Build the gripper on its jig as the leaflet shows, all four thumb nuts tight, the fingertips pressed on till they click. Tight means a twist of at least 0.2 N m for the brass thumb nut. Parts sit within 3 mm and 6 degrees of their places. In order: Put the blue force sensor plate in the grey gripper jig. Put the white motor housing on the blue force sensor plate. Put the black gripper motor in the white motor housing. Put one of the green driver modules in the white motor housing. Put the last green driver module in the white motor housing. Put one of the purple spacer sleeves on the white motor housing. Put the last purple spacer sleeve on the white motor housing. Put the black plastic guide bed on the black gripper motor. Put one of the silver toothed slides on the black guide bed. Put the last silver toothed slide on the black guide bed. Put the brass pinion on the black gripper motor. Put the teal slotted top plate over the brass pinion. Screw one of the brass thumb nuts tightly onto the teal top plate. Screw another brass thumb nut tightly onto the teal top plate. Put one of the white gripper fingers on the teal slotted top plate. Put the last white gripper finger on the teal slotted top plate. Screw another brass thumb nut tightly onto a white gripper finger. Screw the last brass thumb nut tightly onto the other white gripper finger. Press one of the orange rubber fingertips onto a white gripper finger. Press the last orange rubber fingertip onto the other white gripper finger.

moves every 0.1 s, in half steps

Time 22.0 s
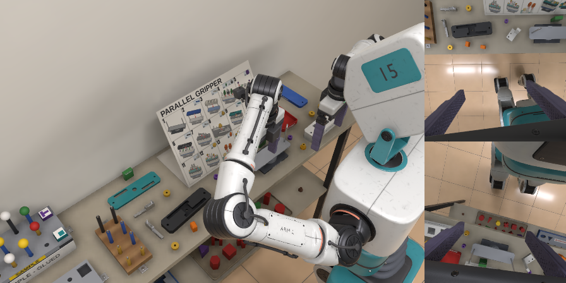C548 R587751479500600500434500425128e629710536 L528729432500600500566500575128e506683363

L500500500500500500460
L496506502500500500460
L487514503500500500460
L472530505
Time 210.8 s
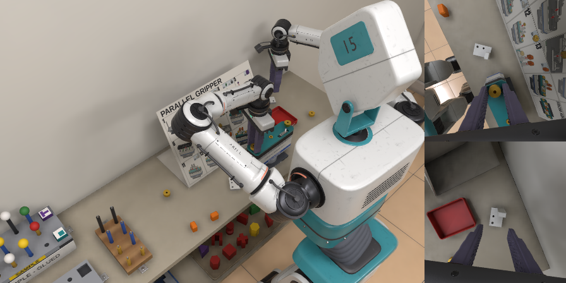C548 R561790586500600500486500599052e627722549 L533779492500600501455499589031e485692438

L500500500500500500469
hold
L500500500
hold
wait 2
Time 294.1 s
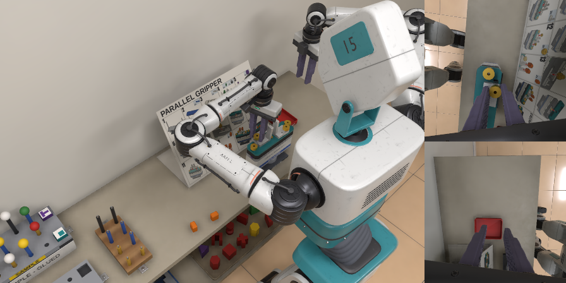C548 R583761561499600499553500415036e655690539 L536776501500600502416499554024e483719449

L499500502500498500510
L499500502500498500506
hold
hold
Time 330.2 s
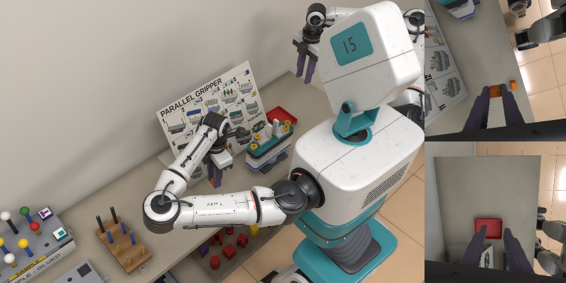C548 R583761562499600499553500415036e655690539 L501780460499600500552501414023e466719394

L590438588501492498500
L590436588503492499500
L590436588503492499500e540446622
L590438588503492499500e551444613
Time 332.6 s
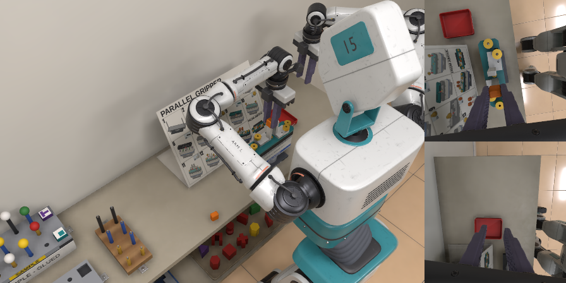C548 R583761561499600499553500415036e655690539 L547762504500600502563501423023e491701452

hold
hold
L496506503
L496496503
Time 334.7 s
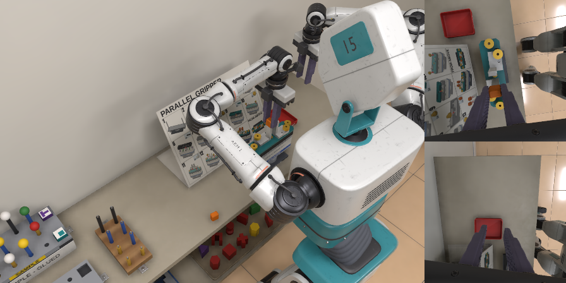C548 R583761562499600499553500415036e655690539 L546761504500600502564501423024e491702453

L500482500e505484496
hold
L500496500
hold
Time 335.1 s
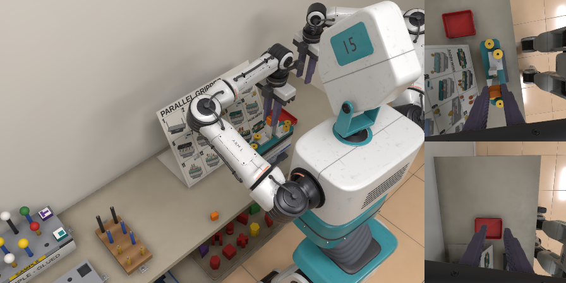C548 R583761562499600499553500415036e655690539 L546759504500600502564502423024e492700452

hold
hold
L500506500
L499512502
L499516502
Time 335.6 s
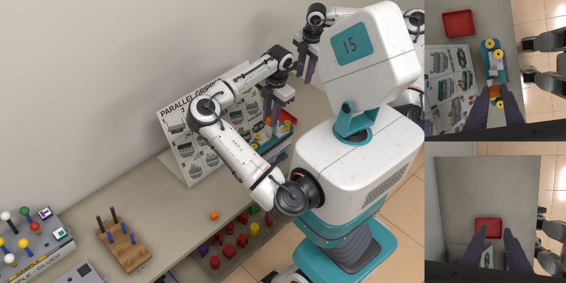C548 R583761562499600499553500415036e655690539 L546761504500600502564502423024e492700452

L500518500
L500516500
L499520502
hold
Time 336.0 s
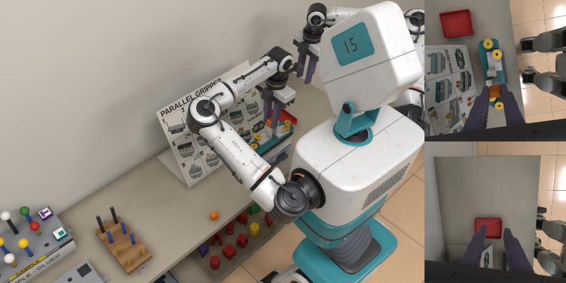C548 R583761561499600499553500415036e655690539 L547761504500600501564501423024e491701452

hold
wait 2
L495508504
L495496504
L496490503
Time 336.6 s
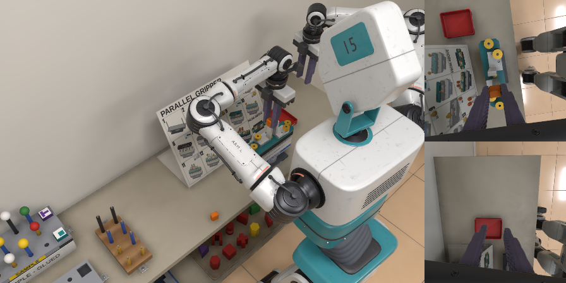C548 R583761562499600499553500415036e655690539 L546761504500600502564501423024e492701452

L499484502
hold
hold
L500500500
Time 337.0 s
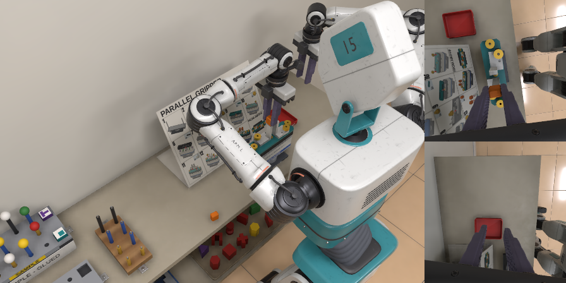C548 R583761562499600499553500415036e655690539 L546759504500600502564502423024e492700452

hold
hold
L500506500
L500512500
L500516500
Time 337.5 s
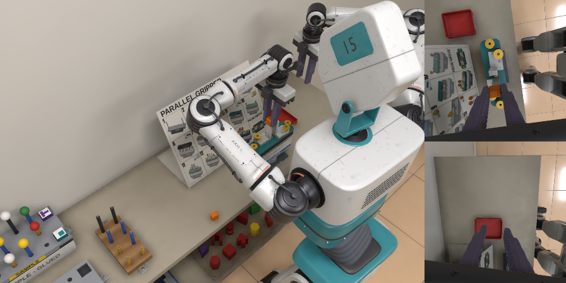C548 R583761562499600499553500415036e655690539 L546761504500600502564502423024e492701452

L500516500
L500516500
L499518502
hold
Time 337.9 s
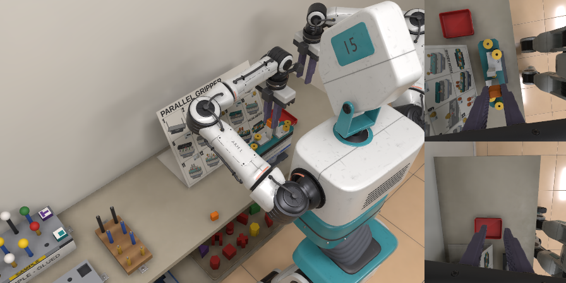C548 R583761561499600499553500415036e655690539 L547762504500600501564501423024e491702453

hold
L495506504
L495496504
L498488504
L499482502
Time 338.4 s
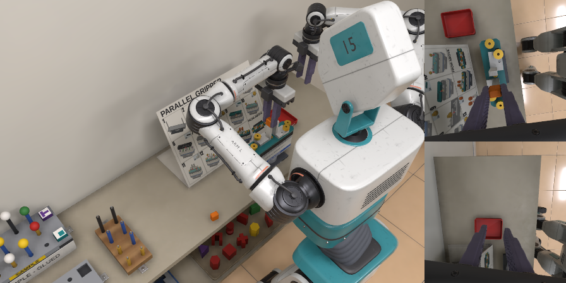C548 R583761562499600499553500415036e655690539 L546760504500600502564502423024e492701453

L500488500
hold
hold
L503504499
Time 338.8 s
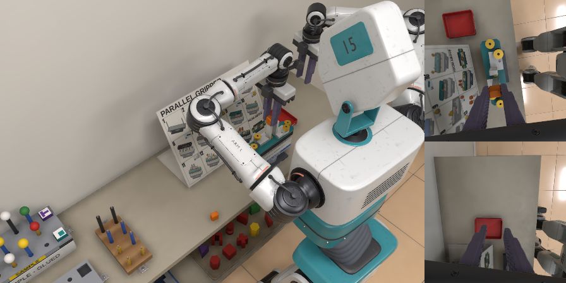C548 R583761562499600499553500415036e655690539 L546759504500600502564502423024e492701453

L504508497
hold
hold
hold
L500504500
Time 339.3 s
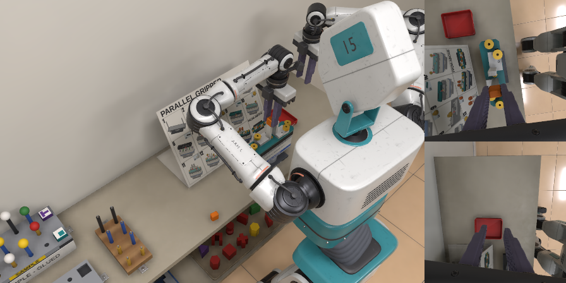C548 R583761562499600499553500415036e655690539 L547760504500600502564502423024e492701453

L498508499e499496497
L498512499
L500512500
L500514500
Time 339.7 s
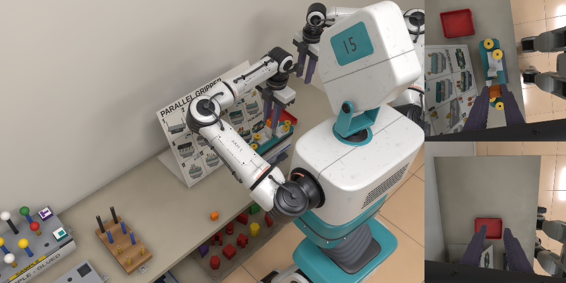C548 R583761561499600499553500415036e655690539 L547762504500600502564502423024e492701453

L500512500
hold
hold
hold
L499506502
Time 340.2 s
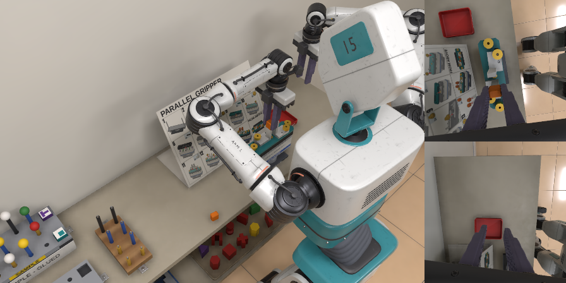C548 R583761562499600499553500415036e655690539 L547764504500600502564502423024e491702453

L499514502
L500518500
L501518498
L500518500
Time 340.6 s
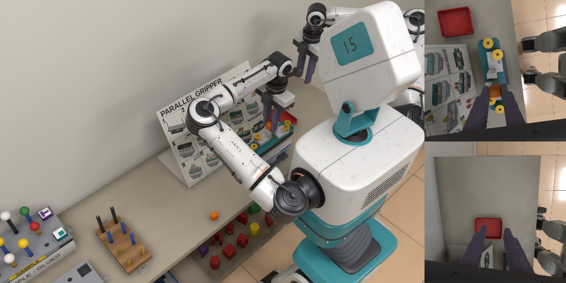C548 R583761561499600499553500415036e655690539 L547766504500600502564502423024e491703453

L499522502
L496522503
L496522503
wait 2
L496514503
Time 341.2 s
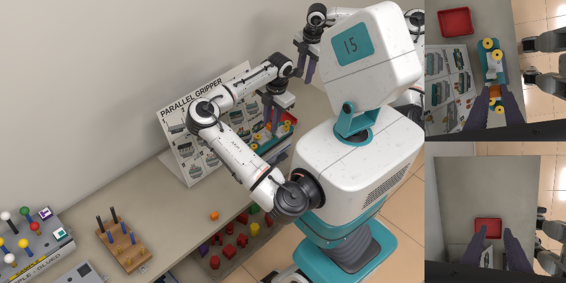C548 R583761561499600499553500415036e655690539 L547766504500600502564502423024e491704453

L496506500
L496500500
L496494500
hold
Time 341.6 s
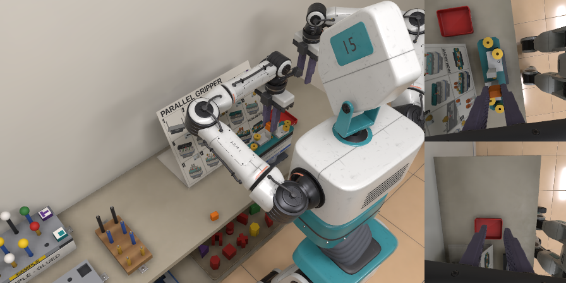C548 R583761562499600499553500415036e655690539 L546766504500600501564501423024e491704453

L498494499
hold
hold
L500494500502500501517
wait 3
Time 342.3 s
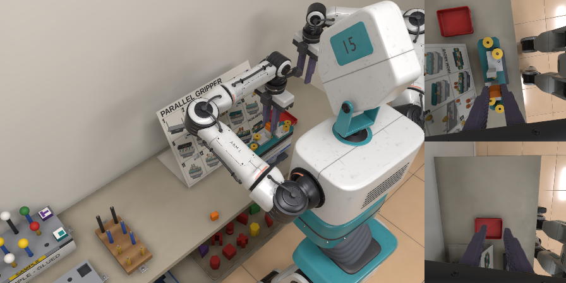C548 R583761562499600499553500415036e655690539 L546766504500600502564501423030e490704453

hold
hold
L500500500
L500490500
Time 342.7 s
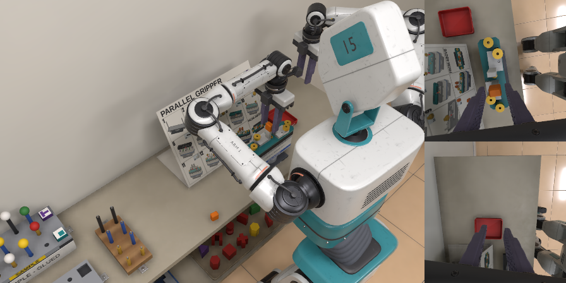C548 R583761562499600499553500415036e655690539 L546765504500600502564502423041e491703452

L498476499
L496464495500498500500
L489458490500492500500
L473472474500480500500e483478468
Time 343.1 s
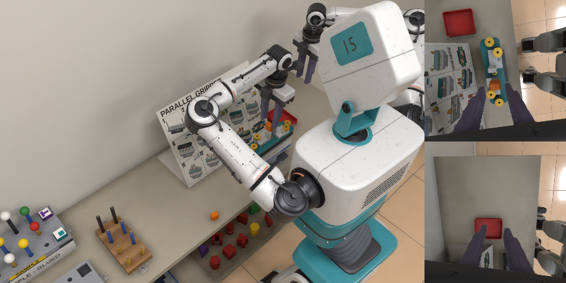C548 R583761562499600499553500415036e655690539 L545758503500600502566502425041e490700451

L455496456498466499500
L439522436498454499500
L429544424498446499500
L424558417498440499500
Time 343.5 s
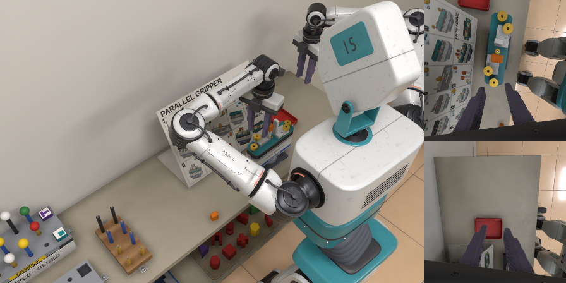C548 R583761562499600499553500415036e655690539 L533762490500600502587501450041e480701436

L423562414498438499500e444530396
L423564414498438499500e454530390
L425564415497440501500
L428564413497442501500
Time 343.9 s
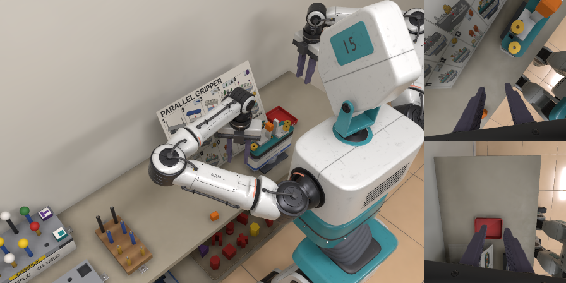C548 R583761561499600499553500415036e655690539 L516776471500600502600500495041e469709412

L431564412498442499500
L440560417498446499500
L451556422497454501500
L464550431497462501500
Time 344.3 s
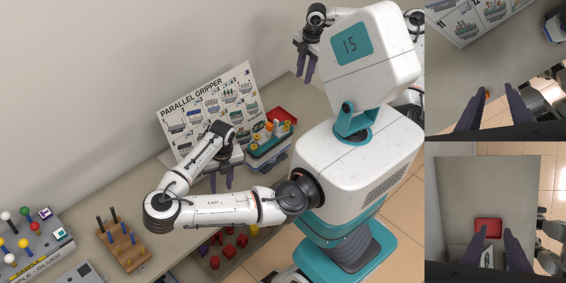C548 R583761561499600499553500415036e655690539 L503789453500600501594499535041e468719386

L473544439499468502500
L483542455499478502500
L490540472500488500500
L495530488500494500500
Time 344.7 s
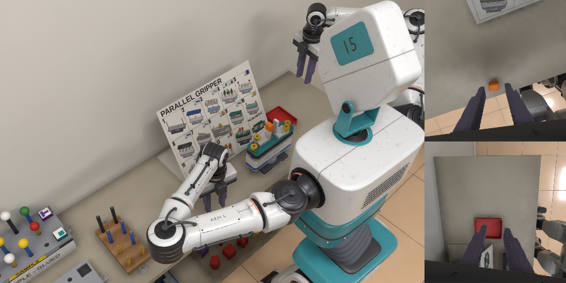C548 R583761561499600499553500415036e655690539 L499798443500600501586499551041e471725373

L499518497
L500508500
hold
L500500500
hold
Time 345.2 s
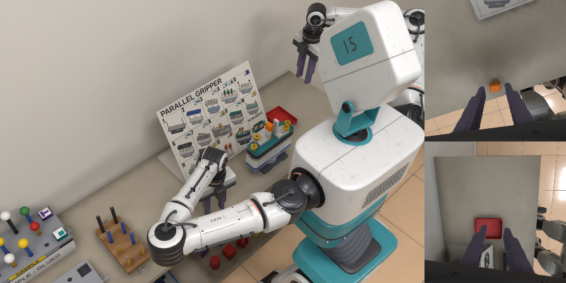C548 R583761562499600499553500415036e655690539 L499801442500600501586499552041e471726372

L500502500
L500510500
L501520498500502500500
L501528498
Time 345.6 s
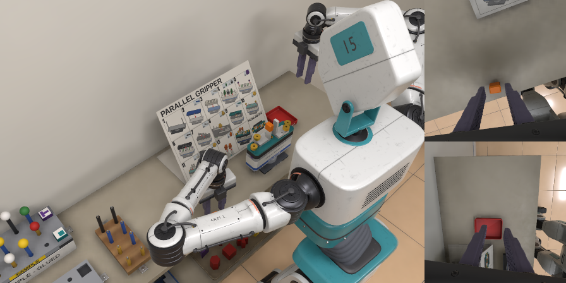C548 R583761562499600499553500415036e655690539 L499804442500600501586499551041e471726373

L500530500
L500524500
L500514500
L498506499
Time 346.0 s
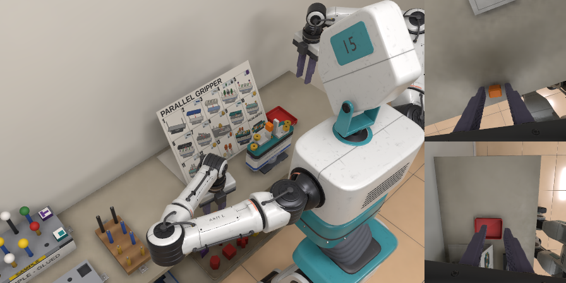C548 R583761562499600499553500415036e655690539 L499808442500600501586499551041e471727373

L500502500
hold
hold
L500500500500500500460
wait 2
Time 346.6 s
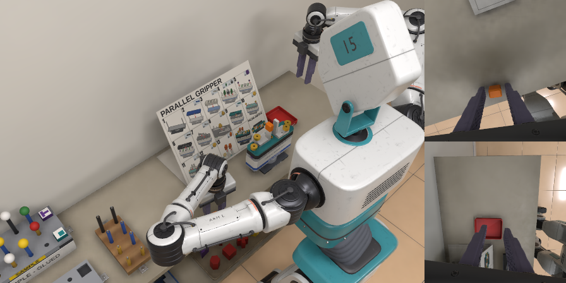C548 R583761562499600499553500415036e655690539 L499808442500600501586499551037e471727373

hold
hold
hold
L500498500
L500486500
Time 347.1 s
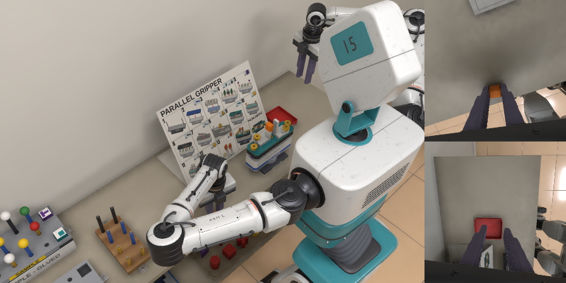C548 R583761562499600499553500415036e655690539 L499808442500600501586499551023e471727373

L501472503
Re500502500 L506452519500508500500e491478525
L514434541498518499500
L528422567498532499500
